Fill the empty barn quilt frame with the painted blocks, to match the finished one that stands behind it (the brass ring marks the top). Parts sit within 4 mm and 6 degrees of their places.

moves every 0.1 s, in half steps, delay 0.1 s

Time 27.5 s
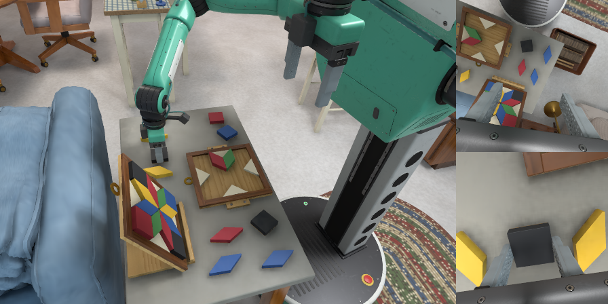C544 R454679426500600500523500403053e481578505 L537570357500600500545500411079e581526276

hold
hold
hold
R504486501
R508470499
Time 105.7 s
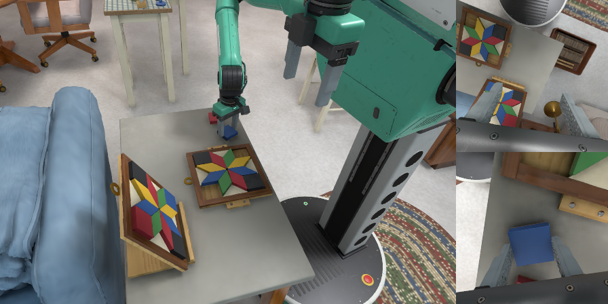C544 R510678459500600500425500434053e509582543 L537570357500600500545500411079e581526276

R502500500
R502486500
R505472497500502500500
R513462480500510500500
R522458459500520502500
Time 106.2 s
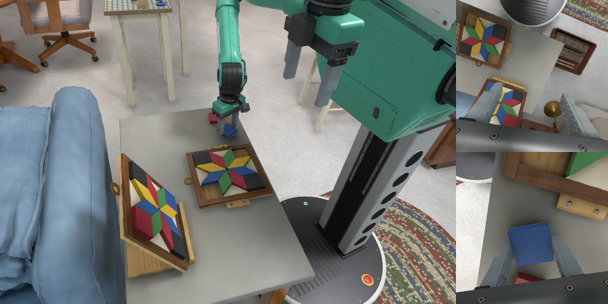C544 R510674458500600500424500436053e509581543 L537570357500600500545500411079e581526276

R526468443500528502500e449526448
R529484436500532500500
R532496432500532500500
R532502432498532500500
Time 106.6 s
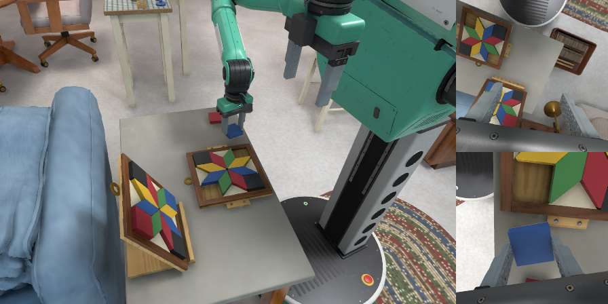C544 R515668446500600500412500453053e500588532 L537570357500600500545500411079e581526276

R529508437498530500500
R528512447500524500500
R519514464500514500500
R513514482500508500500e482512469
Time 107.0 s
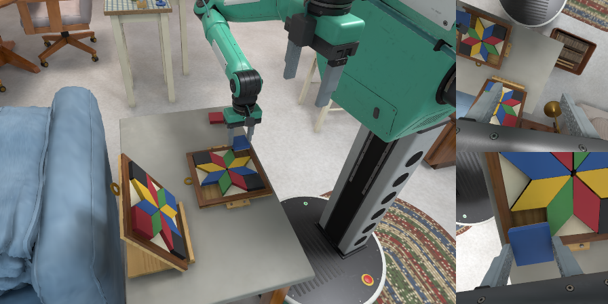C544 R521669433500600500404500472053e493598519 L537570357500600500545500411079e581526276

hold
R502504498
hold
hold
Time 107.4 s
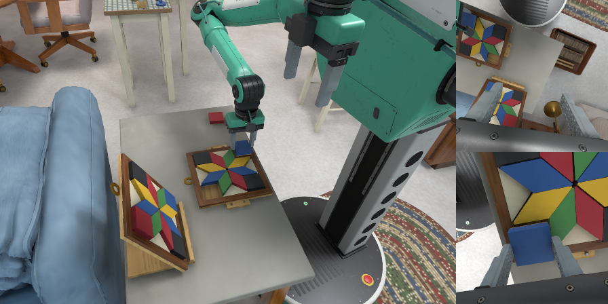C544 R521671432500600500403500474053e492598518 L537570357500600500545500411079e581526276

R502504502
R500508502
R500512502
R502512500
R503512496
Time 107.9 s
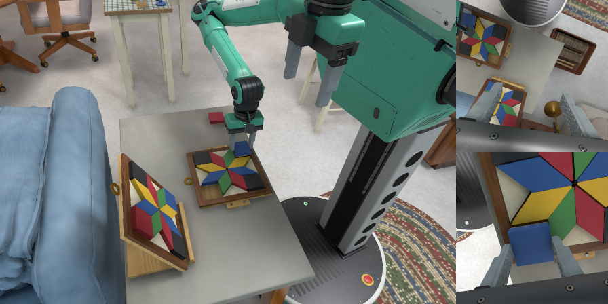C544 R521672432500600500403500474053e493598518 L537570357500600500545500411079e581526276

R503512494
R503512496
R502512498
R504508501
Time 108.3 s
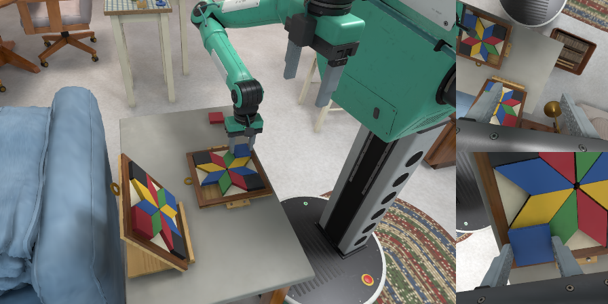C544 R521675431500600500403500474053e492600517 L537570357500600500545500411079e581526276

R504504501
hold
hold
R502502500500500500510
R502502500500500500508
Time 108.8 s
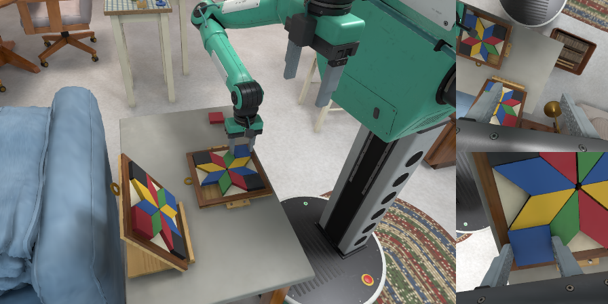C544 R521675431500600500403500474053e492600517 L537570357500600500545500411079e581526276

hold
hold
hold
hold
R504484501
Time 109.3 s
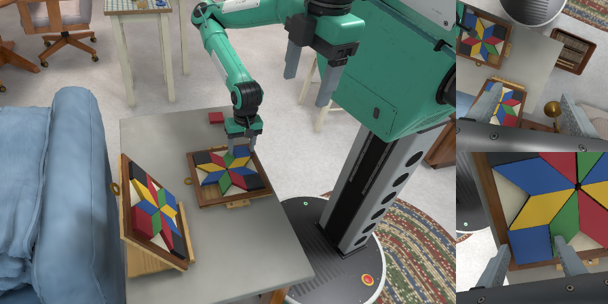C544 R521675431501600500403501474061e492600517 L537570357500600500545500411079e581526276

R501468508
R487468536500502502500
R470476568500504502504
R463488590500506500500
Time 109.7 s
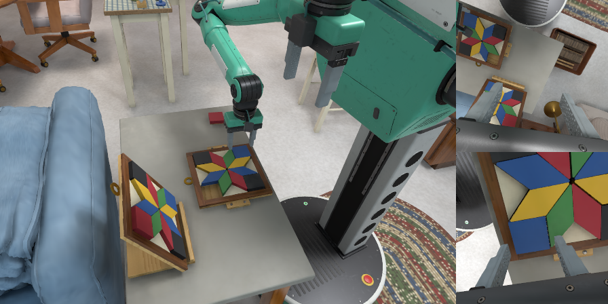C544 R518669436500600500403500475061e497592527 L537570357500600500545500411079e581526276

R462496598502506500504
R460500599502506500500
R460502599500506500500
R460504597500508500500
